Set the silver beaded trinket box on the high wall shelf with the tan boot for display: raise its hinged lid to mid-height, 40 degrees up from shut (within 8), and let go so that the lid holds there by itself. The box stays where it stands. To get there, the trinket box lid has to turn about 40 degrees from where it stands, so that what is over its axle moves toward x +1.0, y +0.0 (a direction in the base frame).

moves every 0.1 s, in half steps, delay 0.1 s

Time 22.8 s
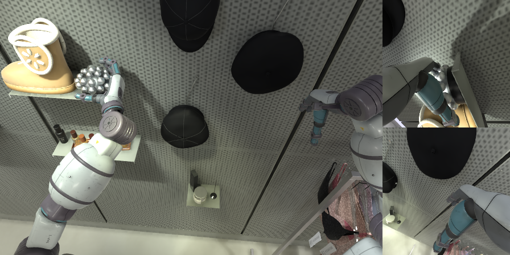C549 R602646384501600502508498600119t521486652i530630654m506630655e655678306 L421636422415503552451531418119t521513651i530368652m506370654e396697294

Lt500510498i500497499
Lt500503500i501504501m500501500
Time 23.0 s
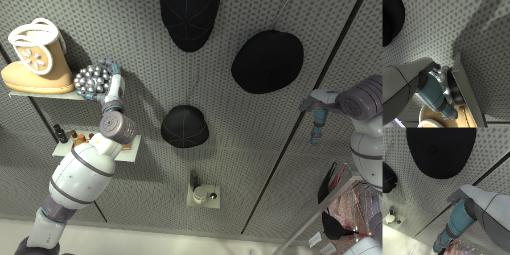C549 R602646384501600502508498600119t521486652i530630654m506630655e655678306 L421636422415503552451531418111t521505653i529373653m506375654e396697294

Lt500497500i500513503m500503500
Lt500485503i500518504m500507501
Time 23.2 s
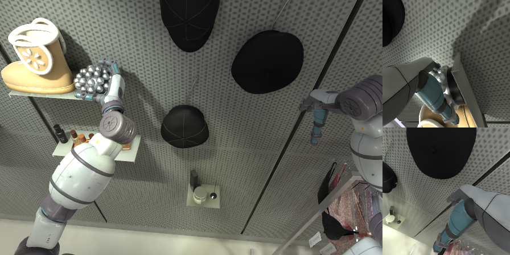C549 R602646384501600502508498600119t521486652i530630654m506630655e655678306 L421636422415503552451531418119t521513652i530371653m506375655e396697294

Lt500497501i500501501m500501500
hold
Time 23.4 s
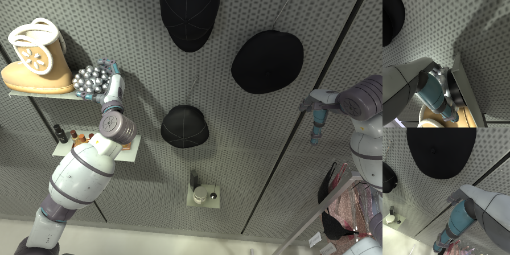C549 R602646384501600502508498600119t521486652i530630654m506630655e655678306 L421636422415503552451531418109t521508653i530380655m506378655e396697294

Li500497500
Lt500498501
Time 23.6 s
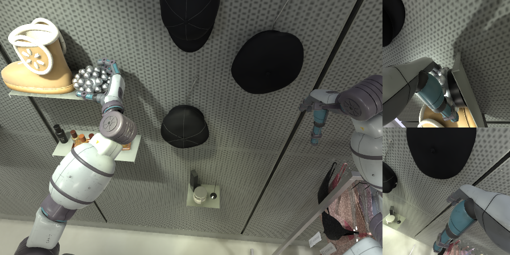C549 R602646384501600502508498600119t521486652i530630654m506630655e655678306 L421636422415503552451531418112t521509653i530376655m506378655e396697294

L499500501t500497501m500499500
L497502503i501501500
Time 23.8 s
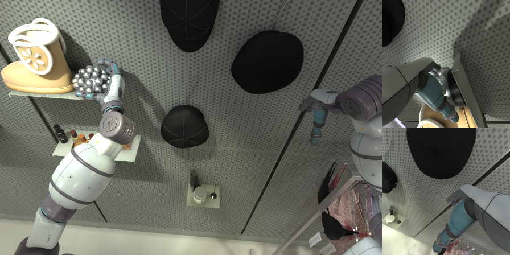C549 R602646384501600502508498600119t521486652i530630654m506630655e655678306 L421636422415503552451531418114t521510653i530375655m506377655e396697294

Li501502500
Lt500496500i501503500
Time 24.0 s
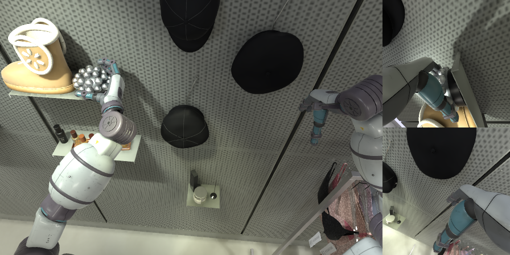C549 R602646384501600502508498600119t521486652i530630654m506630655e655678306 L421636422415503552451531419113t521509653i530374654m506377655e396697294

hold
Lt500497500i500503501
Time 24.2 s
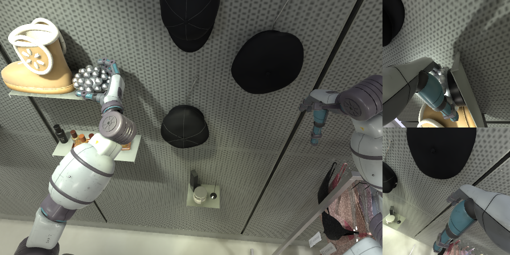C549 R602646384501600502508498600119t521486652i530630654m506630655e655678306 L421636422415503552451531419111t521507653i530376654m506377655e396697294

L500498500
L501492501497502500500
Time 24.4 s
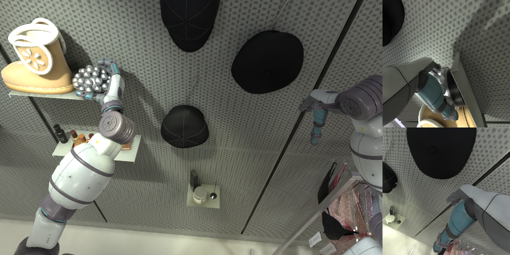C549 R602646384501600502508498600119t521486652i530630654m506630655e655678306 L421636422415503552451531419110t521507653i530376654m506377655e396697294

L500486503492502500500
L500482503484500501500t500498501
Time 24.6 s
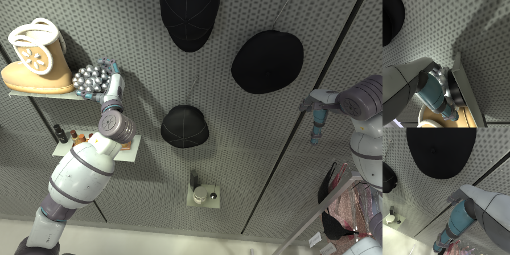C549 R602646384501600502508498600119t521486652i530630654m506630655e655678306 L421635423415504553451530418110t522507653i530376655m506377655e396697294

L503480506477500503500
L504480510470500504500
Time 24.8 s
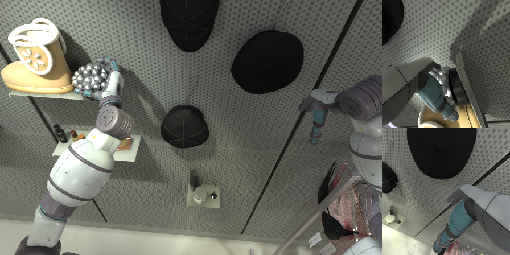C549 R602646384501600502508498600119t521486652i530630654m506630655e655678306 L420633423415507552451524417110t522507653i530377655m506377655e398694294

L504484510475500503500
L503492506487500501500t500501500i500499500
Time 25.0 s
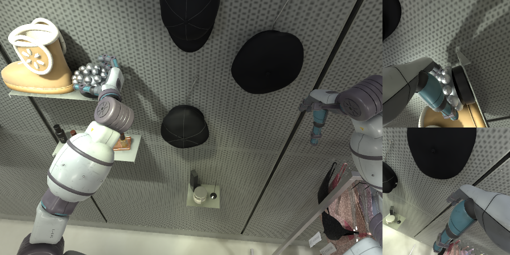C549 R602646384501600502508498600119t521486652i530630654m506630655e655678306 L421632424415511551450514414108t522505654i530378655m506377655e403690295

L500498503
hold
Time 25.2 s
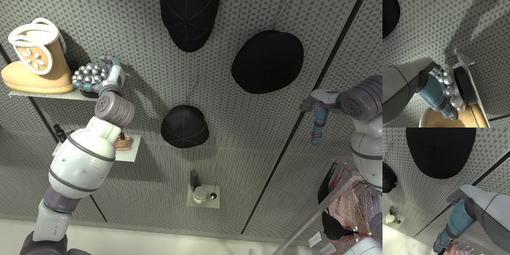C549 R603646385501600502508498600119t521486652i530630654m506630655e655678306 L422631425415513551450511414109t522506654i530377655m506377655e405687296

Lt500501500
hold
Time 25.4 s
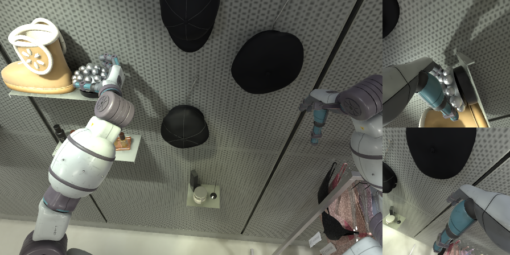C549 R602646385501600502508498600119t521486652i530630654m506630655e655678306 L421631425415513551450512414110t522507654i530377655m506377655e405687296

hold
L504500499
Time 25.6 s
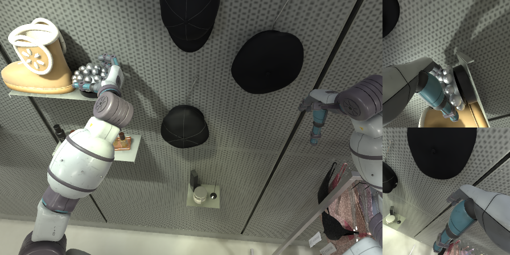C549 R602646384501600502508498600119t521486652i530630654m506630655e655678306 L421631424415513551450512414111t522508654i530377655m506377655e405687296

hold
hold
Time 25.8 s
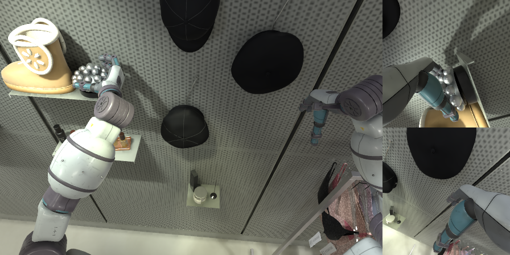C549 R602646384501600502508498600119t521486652i530630654m506630655e655678306 L421631424415513551450512414111t522508654i530377655m506377655e405687296

hold
hold
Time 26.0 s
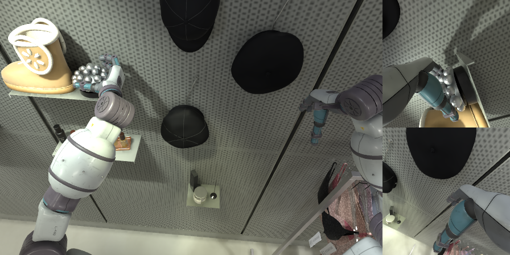C549 R602646385501600502508498600119t521486652i530630654m506630655e655678306 L421631424415513551450512414111t522507654i530377655m506377655e405688296

Lt500503499i500497500m500497500
Lt500506498i500493499m500493500
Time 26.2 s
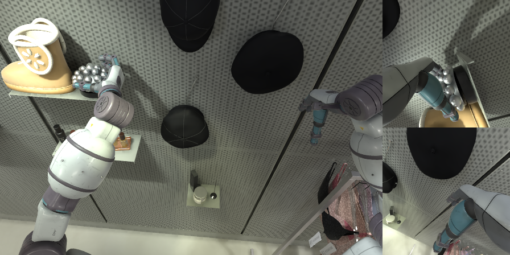C549 R602646384501600502508498600119t521486652i530630654m506630655e655678306 L421631424415513551450512414111t522507654i530377655m506377655e405687296

Lt500510496i500491497m500490498
L501500501t500512495i500490495m500489496
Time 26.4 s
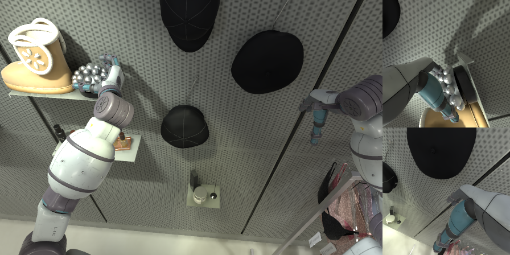C549 R602646384501600502508498600119t521486652i530630654m506630655e655678306 L421631424415513551450512414119t521511652i530371654m506372655e405687296

Lt500513494i500488494m500489494
Lt500508495i500489493
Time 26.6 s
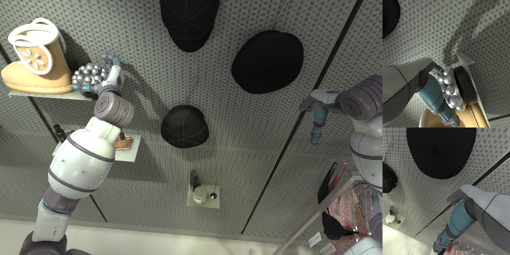C549 R602646384501600502508498600119t521486652i530630654m506630655e655678306 L421631424415513551450512414119t522519649i530369653m506365652e405687296

hold
Li500497497
